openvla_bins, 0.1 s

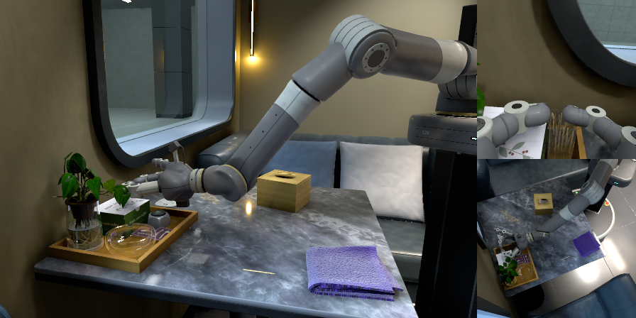R -277 64 892, -96 6 26, 24 -21 95, 14, tips 0 -20 158, 30 124 157, 0 17 160, -30 124 157. Camera 354, 1 -98 -21

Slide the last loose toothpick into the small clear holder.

131 126 127 128 128 128 23 128 128 128 128 128 128 128 128 128 128 128 128
